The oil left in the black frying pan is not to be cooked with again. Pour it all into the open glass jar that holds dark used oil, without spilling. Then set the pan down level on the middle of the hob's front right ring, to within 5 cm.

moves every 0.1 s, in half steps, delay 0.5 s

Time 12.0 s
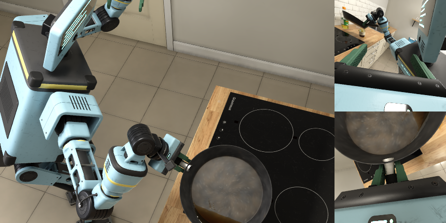C551 R497805436559581504445544429025e421821414 L440766592493507400401488506110e407830655

hold
hold
hold
hold
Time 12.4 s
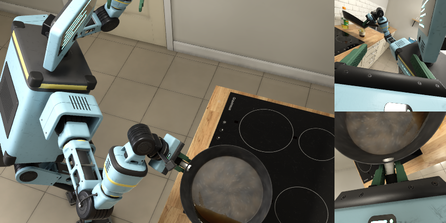C551 R497805436559581504445544429025e421821414 L440766592493507400401488506110e407830655

R498492500497500492500
R498492502499500492500
R498490502503500492500
R498490502503500492500
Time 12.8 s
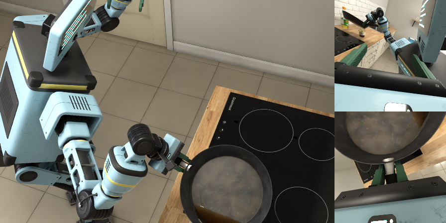C551 R497805436559581504445544429025e421821414 L440766592493507400401488506110e407830655

R498490500505500491500
R498488500505498489500
R498486498505500489500
R498486496507500489500
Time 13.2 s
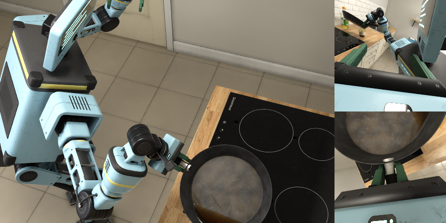C551 R497804437559580507445547431025e421822414 L440766592493507400401488506110e407830655

R495488494507500489500
R495486492507500489500
R495484490507500489500
R497484492505500489500
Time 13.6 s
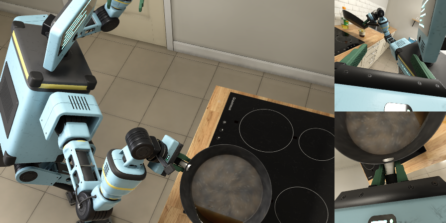C551 R497803437561578512446552434025e420823414 L440766592493507400401488506110e407830655

R497486494503500490500
R498490496501500490500
R498492498499500492500
hold
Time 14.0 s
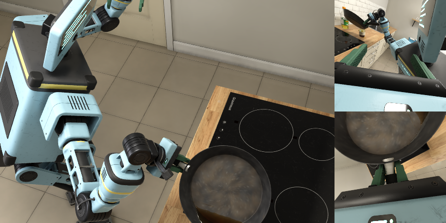C551 R496802435563575519448559439025e419824414 L440766592493507400401488506110e407830655

R498492500497500492500
hold
R498492498497500492500
hold
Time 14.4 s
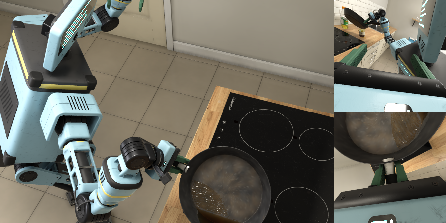C551 R496801434564573522449563441025e419825414 L440766592493507400401488506110e407830655

R500492500499500492500
R500492500
hold
R498492498
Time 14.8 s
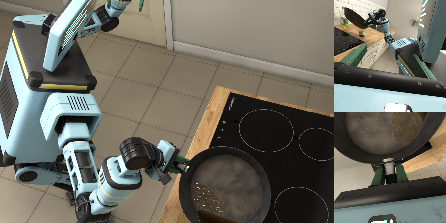C551 R496801434565573522449563441025e419825414 L440766592493507400401488506110e407830655

hold
R498492500497500492500
hold
R498494498
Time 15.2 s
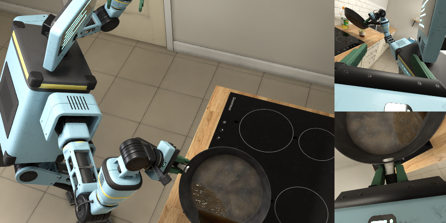C551 R496800434565572523449564442025e419826414 L440766592493507400401488506110e407830655

R498492498499500492500
hold
hold
hold
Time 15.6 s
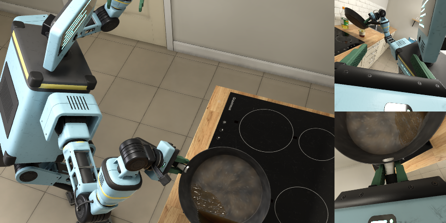C551 R496800434565572524449564443025e419826414 L440766592493507400401488506110e407830655

R500494498497500492500
R498492498
R498492498
R498492500497500492500
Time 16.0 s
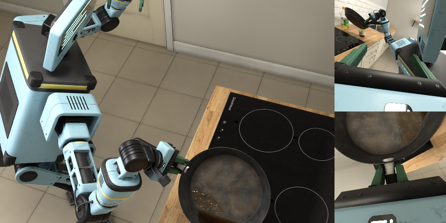C551 R496800434565572524450565443025e419826414 L440766592493507400401488506110e407830655

hold
R498492498499500492500
hold
hold
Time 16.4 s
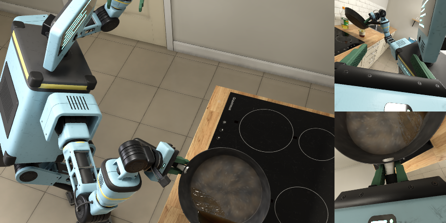C551 R495800433566571525450566444025e419826414 L440766592493507400401488506110e407830655

hold
R500492500497500492500
R500492498
hold
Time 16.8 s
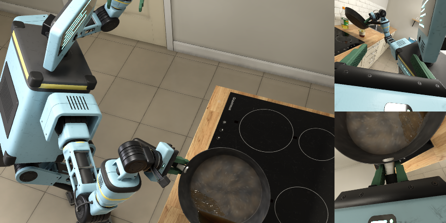C551 R495800433566571526450567445025e419826414 L440766592493507400401488506110e407830655

R498494498497500492500
hold
R498492500
hold
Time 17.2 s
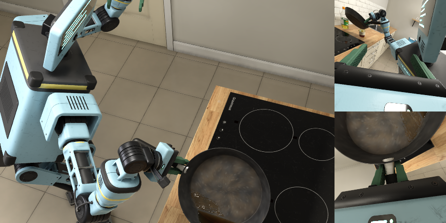C551 R495799433566570526450567445025e419826414 L440766592493507400401488506110e407830655

hold
hold
hold
hold
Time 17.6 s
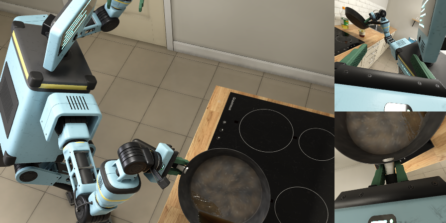C551 R495799433566570526450567445025e419826414 L440766592493507400401488506110e407830655

hold
hold
hold
R498494500499500492500
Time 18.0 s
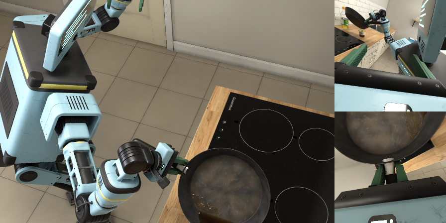C551 R495799433566570526450567445025e419826414 L440766592493507400401488506110e407830655

hold
R498492498
hold
hold
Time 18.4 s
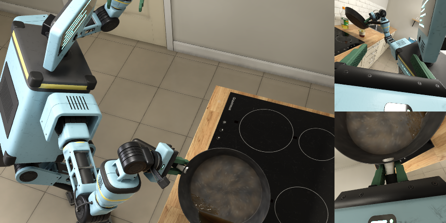C551 R495799433566570526450567445025e419826414 L440766592493507400401488506110e407830655

R500492498499500492500
hold
R498492498
hold
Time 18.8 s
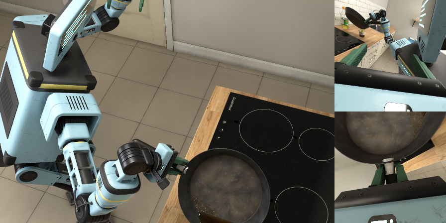C551 R495799432566570527451568446025e419827414 L440766592493507400401488506110e407830655

R498492500497500492500
R498492500
R498492498499500492500
hold
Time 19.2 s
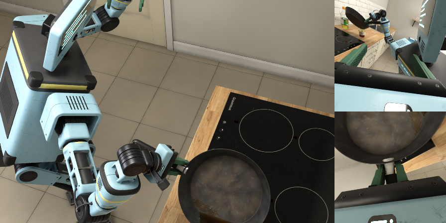C551 R495799432567569528451569447025e419827414 L440766592493507400401488506110e407830655

R498492498
R498490500499500492500
hold
R500492498
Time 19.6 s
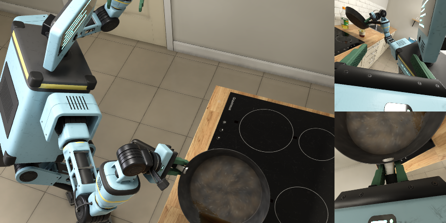C551 R495798432567569528451569447025e418827414 L440766592493507400401488506110e407830655

hold
R498492498499500492500
hold
R498492498
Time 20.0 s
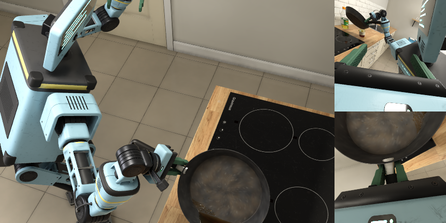C551 R495798432567568529451570448025e418827414 L440766592493507400401488506110e407830655

R500492498497500492500
hold
R498492500499498492500
R498492498
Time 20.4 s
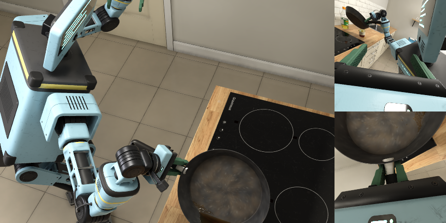C551 R495798432568567530452571449025e418827414 L440766592493507400401488506110e407830655

R498492498499500492500
R498492498
R498490498
R498490498499500492500
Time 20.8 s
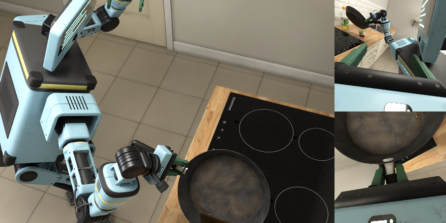C551 R495797431568567531452572449025e418827414 L440766592493507400401488506110e407830655

hold
hold
R498492498499500492500
hold
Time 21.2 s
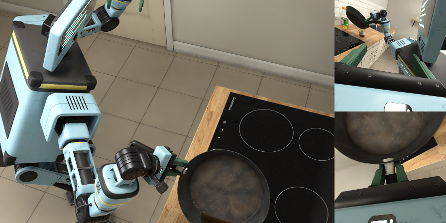C551 R495797431568566531452572450025e418827414 L440766592493507400401488506110e407830655

R498492498
R500492498499500492500
hold
R498492498
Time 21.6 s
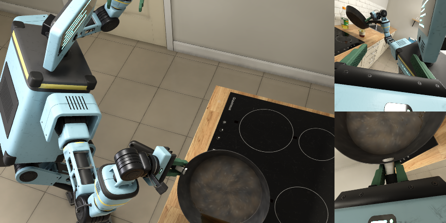C551 R494796431568566532453573451025e418827414 L440766592493507400401488506110e407830655

R498492498499500492500
R498490498
R498492498499500492500
hold
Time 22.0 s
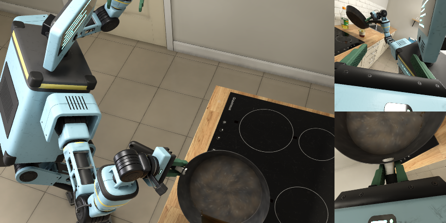C551 R495796430569565533453574452025e418828414 L440766592493507400401488506110e407830655

R498492500
hold
hold
hold
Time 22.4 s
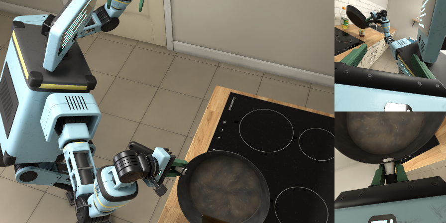C551 R494796430569564534454575453025e418828414 L440766592493507400401488506110e407830655

hold
hold
hold
hold
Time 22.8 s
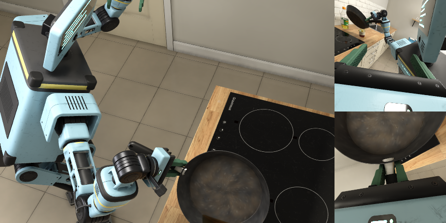C551 R494795430569564534454575453025e418828414 L440766592493507400401488506110e407830655

R498494498499500492500
R498492498
R498492498499500492500
R498492498499500492500
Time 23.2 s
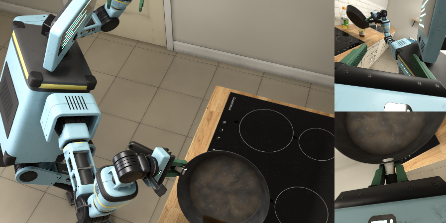C551 R494795430569564534454575453025e418828414 L440766592493507400401488506110e407830655

R498492498
R498492498499500492500
R500492498499500492500
R500492498499500492500
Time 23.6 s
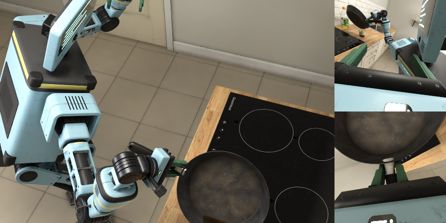C551 R494795430569563535454576454025e418828414 L440766592493507400401488506110e407830655

R498490498499500492500
R496490498501500492500
R498492496
R498492496499500492500
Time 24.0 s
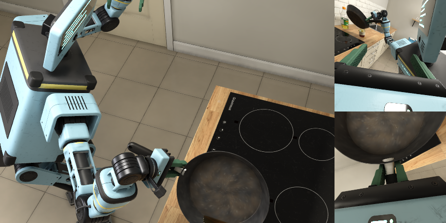C551 R494795429570562536454577455025e418828414 L440766592493507400401488506110e407830655

R498492498499500492500
R498492498501500492500
R498492498
R498490496499500492500
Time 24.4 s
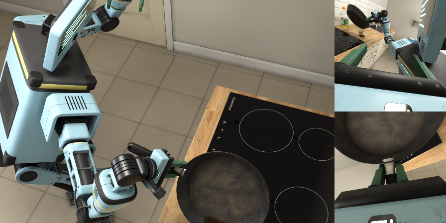C551 R494794429570561537455578457025e418828414 L440766592493507400401488506110e407830655

R498490496499500492500
R498490498501500492500
R498492498501500492500
R498492496501500492500
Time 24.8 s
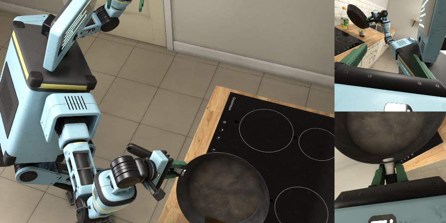C551 R494794428571560538455579459025e418829414 L440766592493507400401488506110e407830655

R498490496
R498490496501500492500
R498490496501500490500
R496492496501500490500
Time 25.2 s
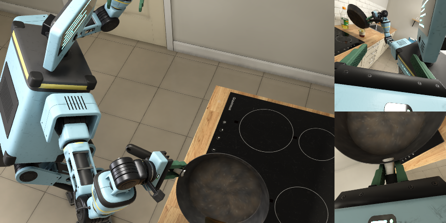C551 R493793428571558539456581460025e418829414 L440766592493507400401488506110e407830655

R496490496501500492500
R498490496501500492500
R498490496501500492500
R497490494503500492500
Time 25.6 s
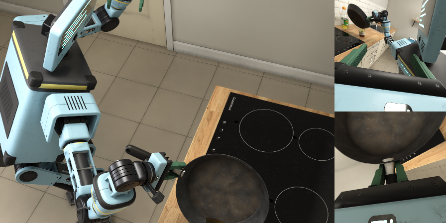C551 R493792427572556541457582462025e418829414 L440766592493507400401488506110e407830655

R495488494503500492500
R495488494503500490500
R495486492505500489500
R497486490505500489500
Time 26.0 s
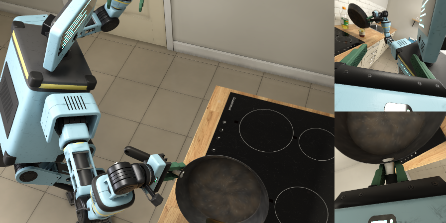C551 R493791426572554542458584465025e418829414 L440766592493507400401488506110e407830655

R497486490505500489500
R495486490507500489500
R493486491507500489500
R493484489507500489500
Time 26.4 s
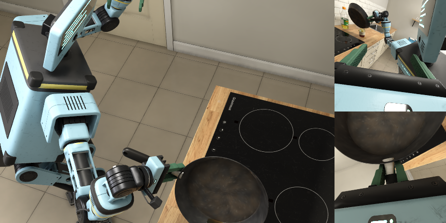C551 R492790424573551545459586469025e418830415 L440766592493507400401488506110e407830655

R495484488507500489500
R495486488509500489500
R495486488509500489500
R493486489507500489500
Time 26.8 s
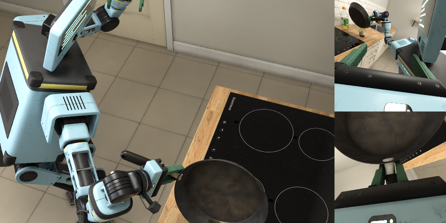C551 R491788422575546548462589474025e418830415 L440766592493507400401488506110e407830655

R495488490505500491500
R495490492503500492500
R498492496
R498494498499500492500
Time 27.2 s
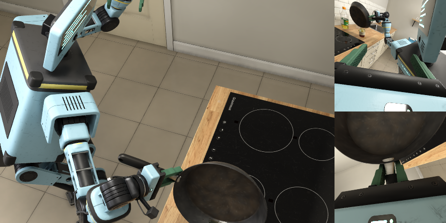C551 R490786420576540551464592481025e418831415 L440766592493507400401488506110e407830655

hold
hold
hold
hold
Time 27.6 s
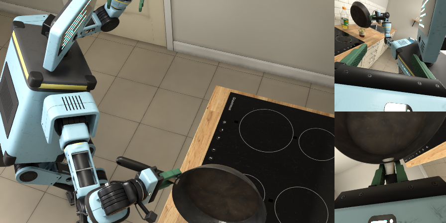C551 R490785418576537553466593485025e418831415 L440766592493507400401488506110e407830655

hold
R498494502
hold
hold
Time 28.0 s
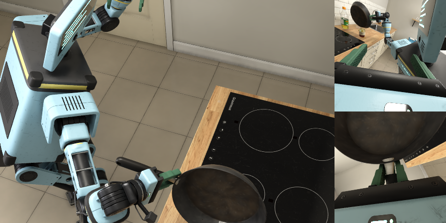C551 R490785418576537553466593485025e418831415 L440766592493507400401488506110e407830655

hold
hold
hold
hold
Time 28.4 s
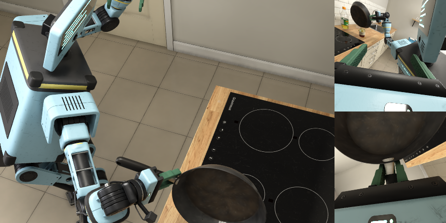C551 R490785418576537553465593485025e418831415 L440766592493507400401488506110e407830655

hold
hold
hold
hold
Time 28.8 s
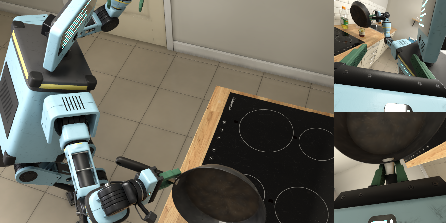C551 R490785418576537553466593485025e418831415 L440766592493507400401488506110e407830655

hold
hold
hold
hold
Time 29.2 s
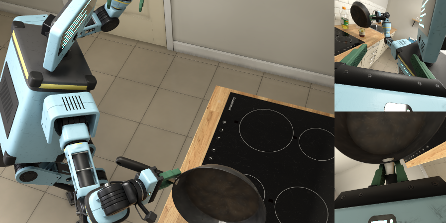C551 R490785418576537553466593485025e418831415 L440766592493507400401488506110e407830655

hold
hold
hold
hold
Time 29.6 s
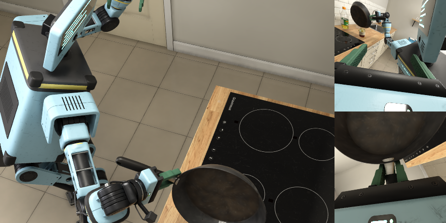C551 R490785418576537553466593485025e418831415 L440766592493507400401488506110e407830655

hold
hold
hold
hold
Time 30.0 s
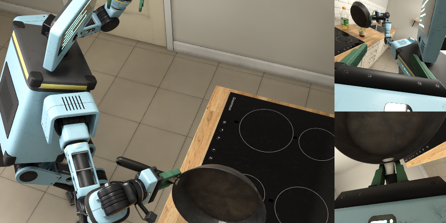C551 R490785418576537553466593485025e418831415 L440766592493507400401488506110e407830655

hold
hold
hold
R500496504495500494500
